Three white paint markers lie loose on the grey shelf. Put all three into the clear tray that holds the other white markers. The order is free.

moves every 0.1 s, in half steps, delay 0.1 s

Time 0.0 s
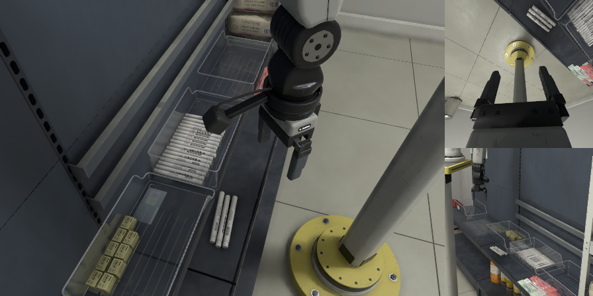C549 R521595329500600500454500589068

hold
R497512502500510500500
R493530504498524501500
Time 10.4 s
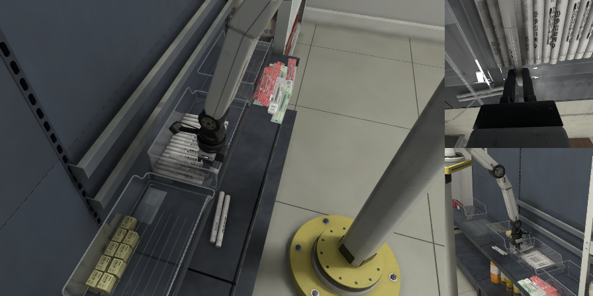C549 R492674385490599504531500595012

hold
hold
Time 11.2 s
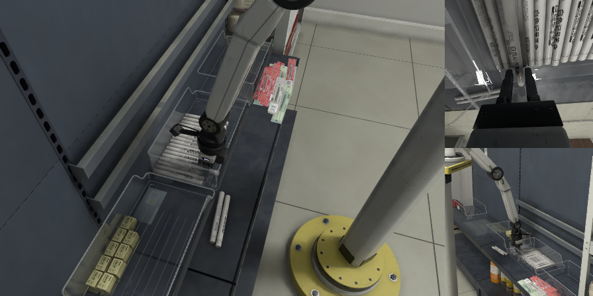C549 R492675385490599504531500595020

R497448499499516503500
R501440497498526501500
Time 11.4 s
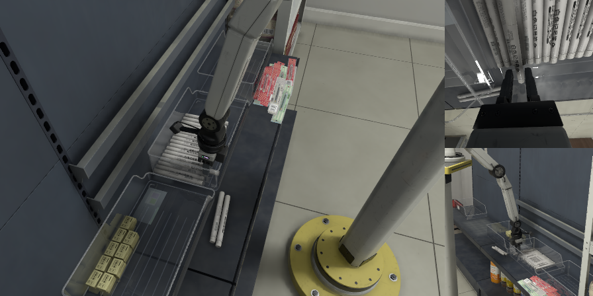C549 R492672385490599504533500594020

R502440492497534502504
R505442482497538502500
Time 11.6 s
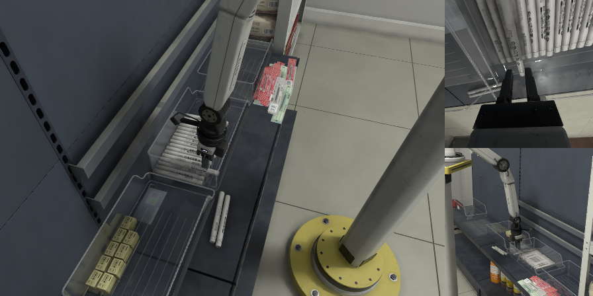C549 R492667384490599504539500592020

R510450470495538503500
R513466457495538503500
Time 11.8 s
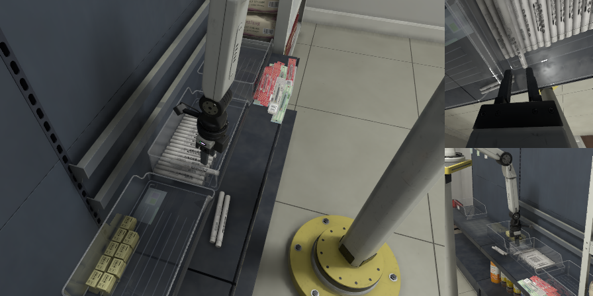C549 R492659383489599504554502584024

R515480446495538503500
R516494443494536501500
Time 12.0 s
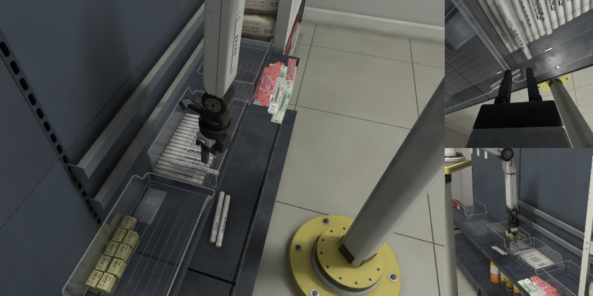C549 R493656380489599504563504578024

R516504443492536503500
R518508439492536503500
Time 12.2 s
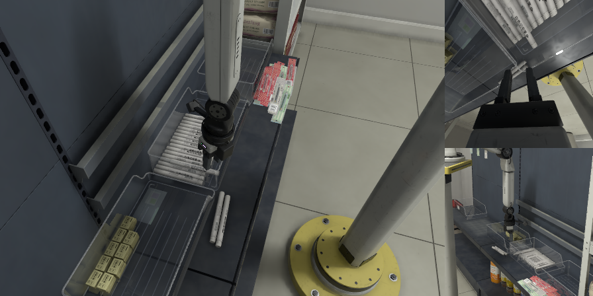C549 R495654372488599504575506566024

R518510439492538503500
R517510440492538503500
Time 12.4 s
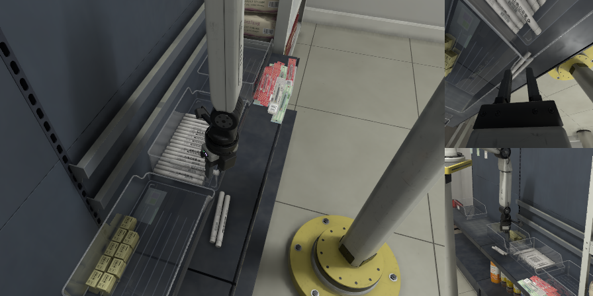C549 R497655366488599503583509555024

R518510442492536503500
R518510442492536503500
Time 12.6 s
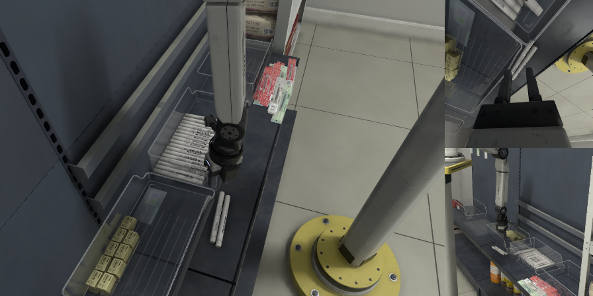C549 R499656359487599502590511542024

R516512443492538503500
R513516442492538503500
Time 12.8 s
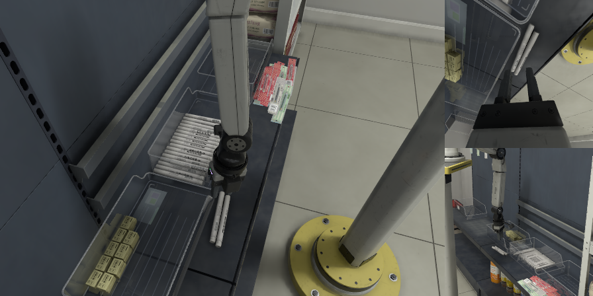C549 R501657354486599501594513533024

R508524445491536501500
R502536454491536501500
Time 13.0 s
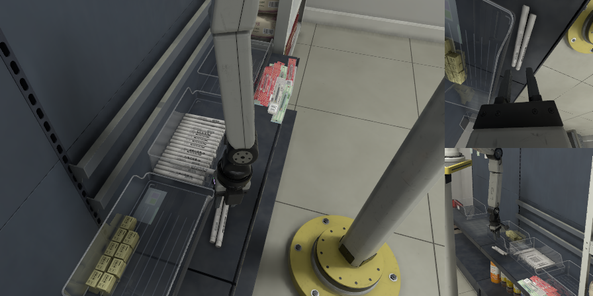C549 R503659347485599500598514515024

R495544465491536501500
R490546480493532500500
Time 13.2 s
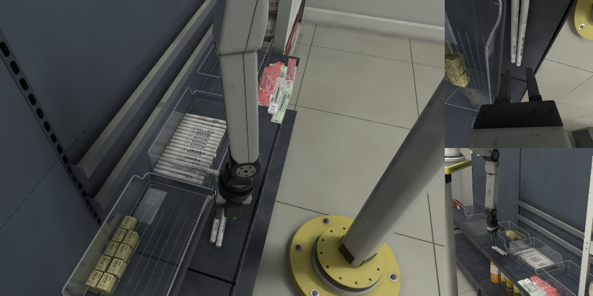C549 R503662341485599499599515502024

R487540494496526500500
R492522498498514501500
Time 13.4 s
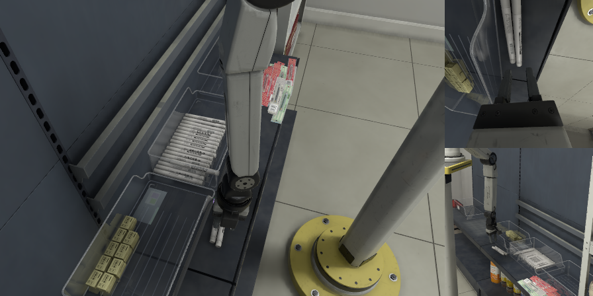C549 R502667339485599498598515489024

R497506499
hold
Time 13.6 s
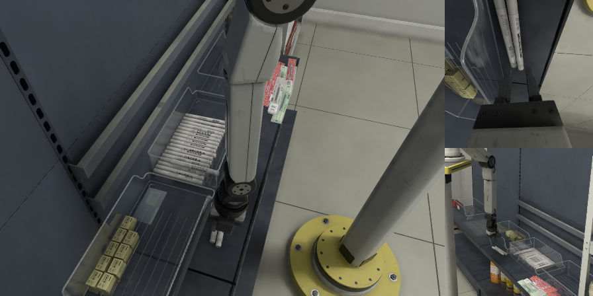C549 R501670339485599498597515483024

hold
R489516502500500500476
R480532503
